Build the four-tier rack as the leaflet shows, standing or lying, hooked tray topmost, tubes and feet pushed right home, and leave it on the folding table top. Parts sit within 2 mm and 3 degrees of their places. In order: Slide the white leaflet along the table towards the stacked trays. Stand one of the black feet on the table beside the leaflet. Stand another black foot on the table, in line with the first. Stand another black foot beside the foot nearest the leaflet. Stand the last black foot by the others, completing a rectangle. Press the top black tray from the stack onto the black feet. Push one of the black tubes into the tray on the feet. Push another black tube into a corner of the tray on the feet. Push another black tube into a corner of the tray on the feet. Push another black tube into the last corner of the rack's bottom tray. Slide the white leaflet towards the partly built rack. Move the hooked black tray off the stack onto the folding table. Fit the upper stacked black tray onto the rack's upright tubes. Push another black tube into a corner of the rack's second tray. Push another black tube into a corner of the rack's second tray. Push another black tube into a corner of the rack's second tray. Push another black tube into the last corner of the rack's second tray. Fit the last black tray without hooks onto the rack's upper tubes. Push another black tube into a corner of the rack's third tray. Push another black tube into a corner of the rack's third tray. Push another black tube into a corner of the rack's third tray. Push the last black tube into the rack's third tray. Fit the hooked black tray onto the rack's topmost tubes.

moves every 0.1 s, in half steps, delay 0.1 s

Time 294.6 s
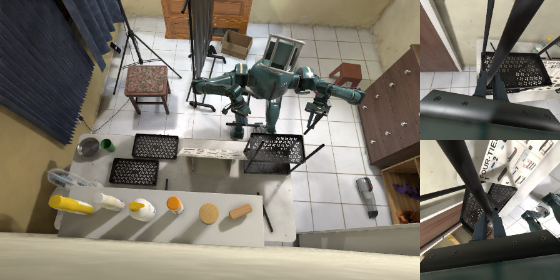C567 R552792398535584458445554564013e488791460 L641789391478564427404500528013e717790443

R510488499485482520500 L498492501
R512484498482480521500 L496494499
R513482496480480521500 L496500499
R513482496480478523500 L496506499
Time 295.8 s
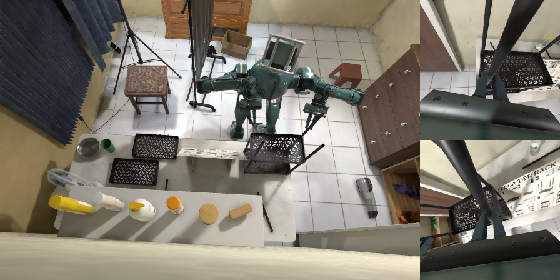C567 R561783395518576438405531511013e496783455 L640792391478564427404500528013e717791442

R518494496482478523500e503492503 L498512501
R516498497482478521500 L500510500
R514504498483480520500 L500508500
R512512498485482518500 L500508500
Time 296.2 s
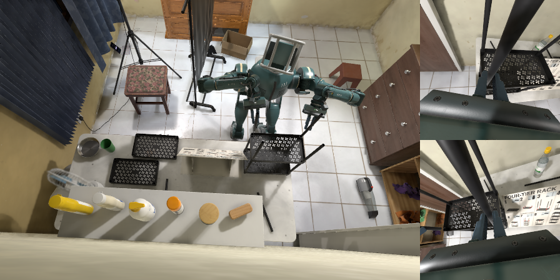C567 R564781395515570430401514492013e497782455 L639794391478565427404500528013e717792442

R508518498490488514500 L500506500
R504518499492492509500 L500504500
R502514499
R500508500499498503500 L500502500
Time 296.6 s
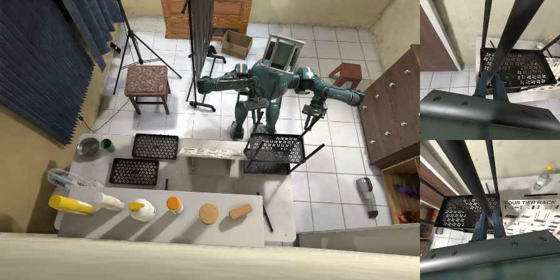C567 R566784394515565425402501481013e495784455 L639795391478564427404500528013e718793442

R500504500
hold
hold
hold
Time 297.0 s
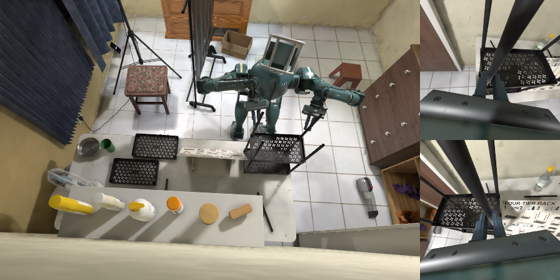C567 R566785394515565425402500480013e495784455 L639796391478565427404500528013e718793442

hold
R501502502 L501502502
R501504504 L501506502
R501508504 L501510502
R501510502 L501510502
R500510500 L500510500
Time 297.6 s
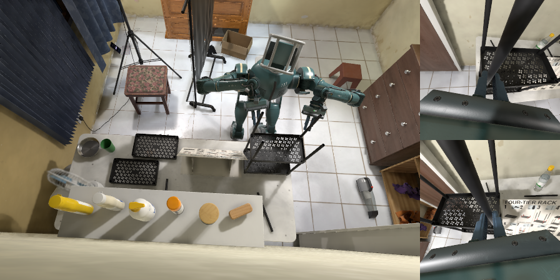C567 R567787395515565425402500480013e495785455 L640797391478565427404500528013e718794443

R500508500 L500510500
R500510500 L500510500
R500510500 L500510500
R500510500 L500510500
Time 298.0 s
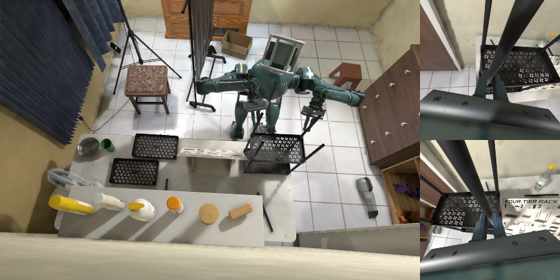C567 R567789395515565425402500480013e494786455 L640799392478565427404500528013e719795443

R500510500 L500510500
R500510500 L500510500
R500510500 L500508500
R500508500 L500506500
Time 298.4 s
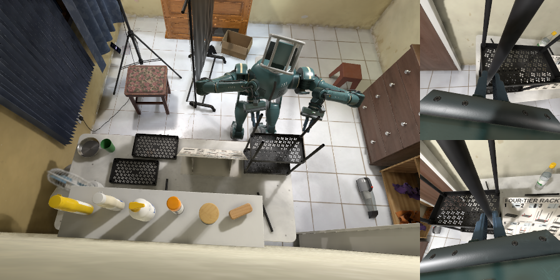C567 R567791395515565425402500480013e494786455 L640802391478565427404500528013e719796443

R500504500 L500506500
R500504500
hold
hold
R500500500500500500500
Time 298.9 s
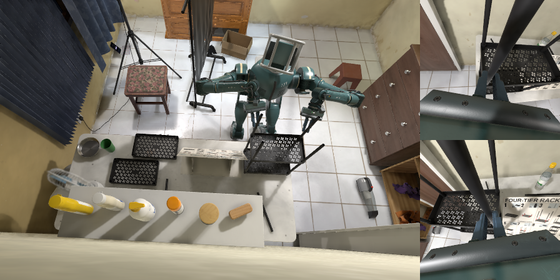C567 R567791395515564425402500481013e493787455 L640802392478564427404500528013e720796443

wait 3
R499500498500500500524 L500502500500500500524
hold
hold
R500500500
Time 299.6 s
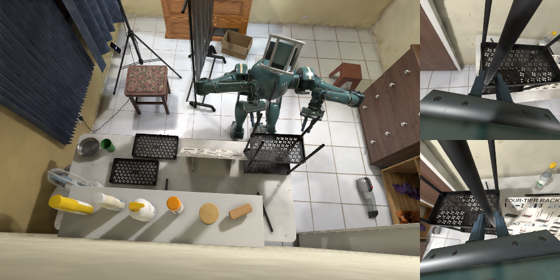C567 R567792395515564425402500481026e493787455 L640803392478564427404500528028e720796443

hold
hold
hold
hold
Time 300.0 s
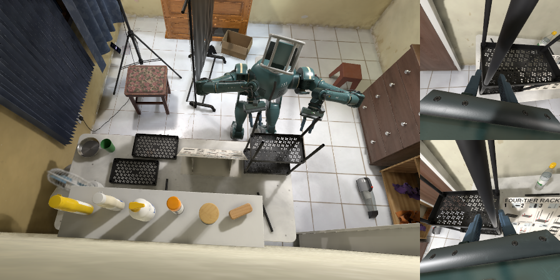C567 R567792395515564425402500481037e493787455 L640803392478564427404500528037e720796443

hold
hold
hold
hold
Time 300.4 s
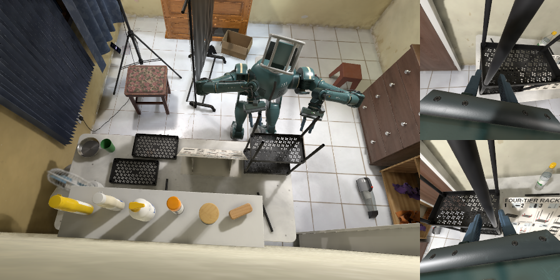C567 R567792395515564425402500481037e493787455 L640803392478564427404500528037e720796443

hold
hold
hold
R490496541 L511494541
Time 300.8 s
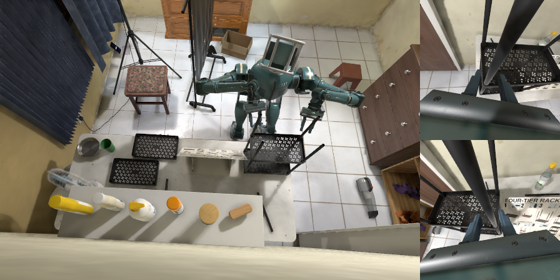C567 R567792395515564425402500481037e493787455 L640803392478564427404500528037e720796443

R482492580502500499500 L522490579502500499500
R482492580503502501500 L520492592506496498500
R484504554506504500483 L510502583514490498483
R482524527513508500500 L497516575524484496500e480460496
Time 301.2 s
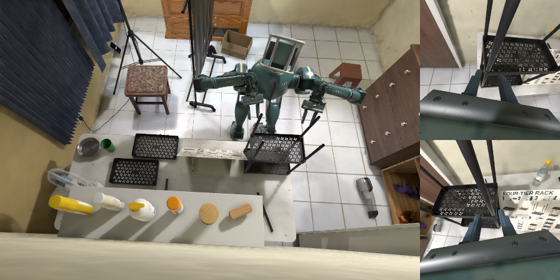C567 R564790407515564425402500481037e490787460 L643801405479565427404500527037e723795448

R478536511516510499500 L484524573530480494500e463450485
R480546496516512499500 L478528566532478494500e454448481
R482548485516512499500 L476530554532480494500e457448491
R488536483515510499500 L482522535524484496500e470456499
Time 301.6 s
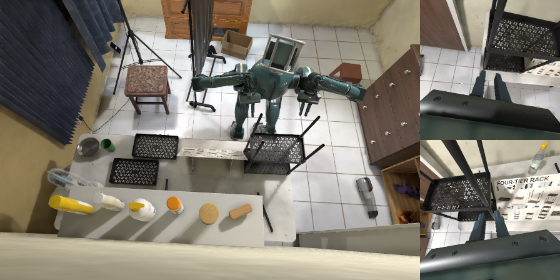C567 R560797411510572431401503488020e488789462 L640806421491579440401499514020e716785446

R494520489508506499500 L490512520516490497500e482472502
R499510496504502501500 L497506509508494499500
hold
hold
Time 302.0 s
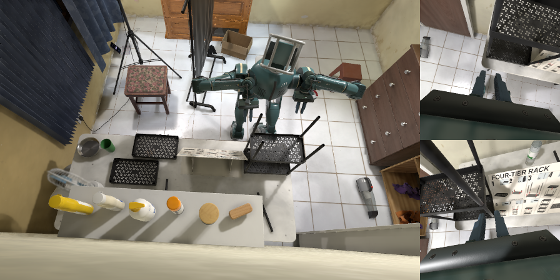C567 R558803408507577436400504493020e488790461 L638809426498587450400500505020e712779446

hold
B500498500
B501494500
L498500501 B502490500
B503486500
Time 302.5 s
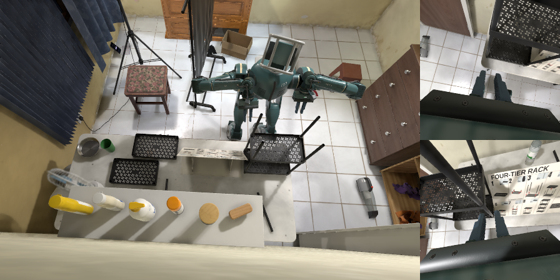C567 R557803408507577436400504493020e487790460 L637809426498587450400500504020e710779446

B504482500
B505478500
B505475500
B506472501
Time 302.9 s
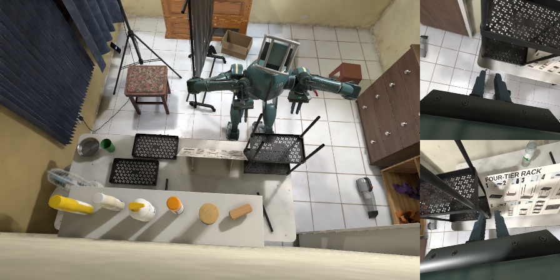C567 R549803407507577436400504493020e479790459 L629809425498587450400500505020e703779444

B507470501
B507467500
B507465500
B507464500
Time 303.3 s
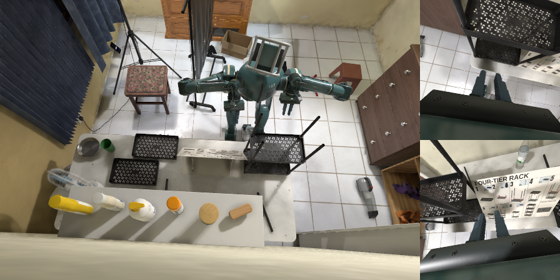C567 R536803404507577437400504493020e466790457 L616809423498587450400500504020e690779442

B508464500
B508463500
B508462501
B508462501
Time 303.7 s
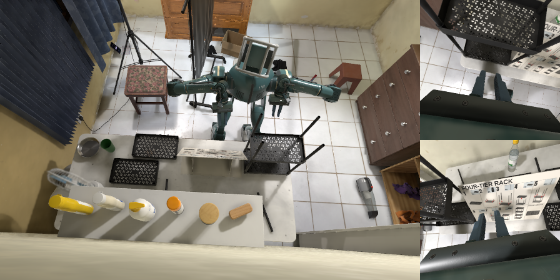C567 R520803402507577437400504493020e450790454 L600809420498587450400500504020e673779440

B508463500
B507465500
B507467500
B507469501
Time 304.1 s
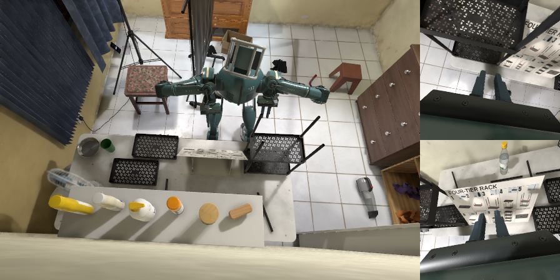C567 R503803399507577437400504493020e433790451 L583809418498587450400500504020e657779437

B506471500
B505474500
B505477500
B504481500
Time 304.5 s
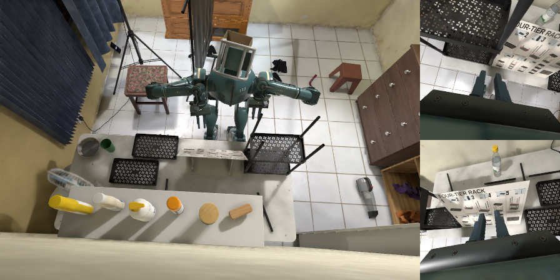C567 R490803397508577437400504493020e420790449 L570809416498587450400500504020e644779435

B503484500
B502488500
B502492501
hold
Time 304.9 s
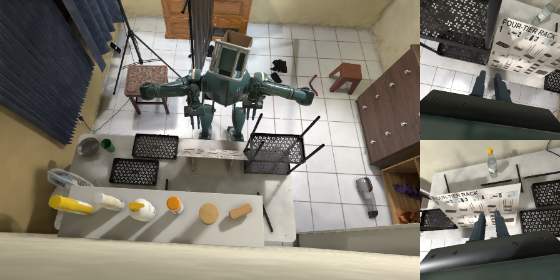C567 R483803396508577437400504493020e413790448 L563809415498587450400500504020e636779434

B500498500
B500497499
B501493500
B502489500
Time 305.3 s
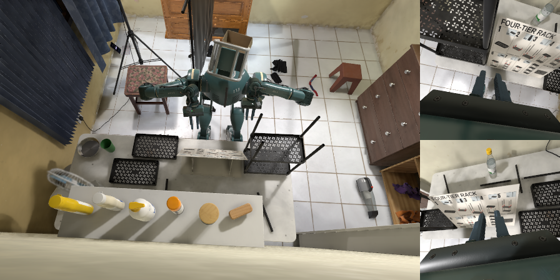C567 R482803396507577436400504493020e411790448 L562809414498587450400500504020e635779434

B502486500
B502484500
B503481500
B503477500
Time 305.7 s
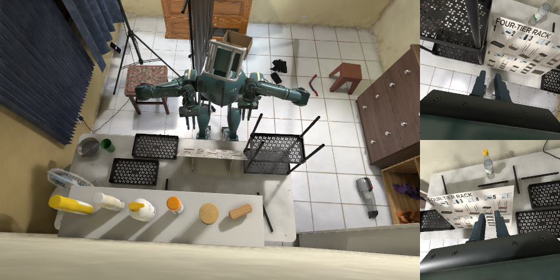C567 R476803395507577437400504493020e406790447 L556809414498587450400500504020e629779433

B504474500
B504472500
B504471500
B504469500
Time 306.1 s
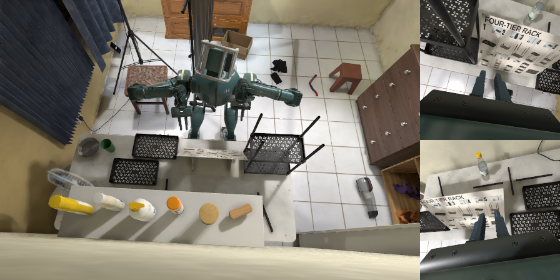C567 R465803394507577437400504493020e395790446 L545809413498587450400500504020e618779432

B505467499
B505465499
B505464500
B505463500
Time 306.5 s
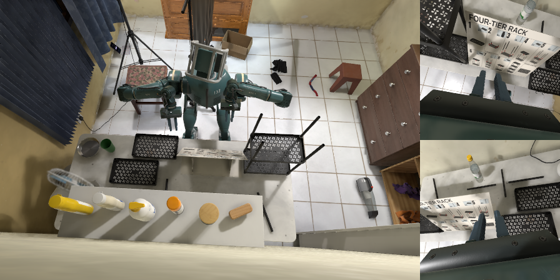C567 R450803393507577437400504493020e380790445 L530809411498587450400500504020e603779431

B505462500
B505462500
B506462500
B506462500
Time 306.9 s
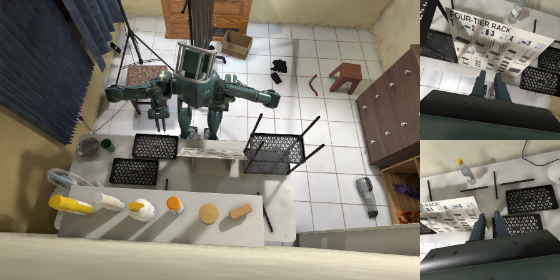C567 R433803391507577437400504493020e363790444 L513809410498587450400500504020e587779429

B505462500
B505462500
B505463499
B505465499
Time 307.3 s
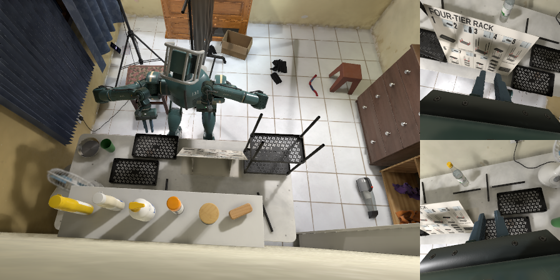C567 R416803390507577436400504493020e346790442 L496809408498587450400500504020e570779428

B505466500
B504468500
B504470500
B504472500
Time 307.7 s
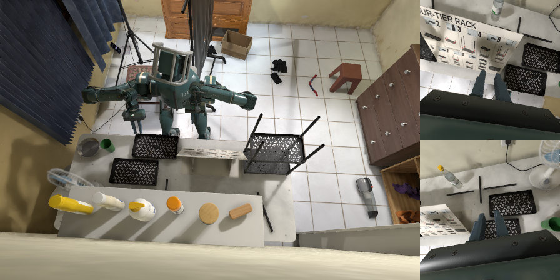C567 R401803388507577437400504493020e331790441 L481809407498587450400500504020e554779426

B504475500
B503477500
B503480500
B502483500
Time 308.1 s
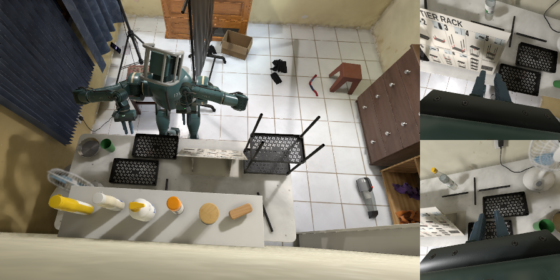C567 R389803387507577437400504493020e319790440 L469809406498587450400500504020e543779425

B502486500
B501489500
B501492500
B501495500
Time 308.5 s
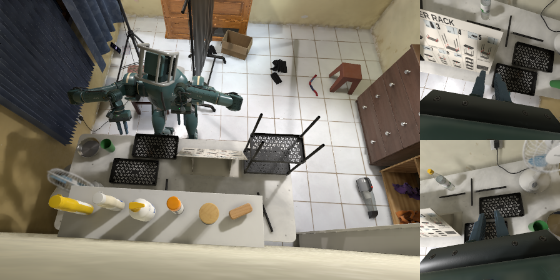C567 R383803387507577437400504493020e313790439 L463809405498587450400500504020e536779425

hold
hold
hold
hold
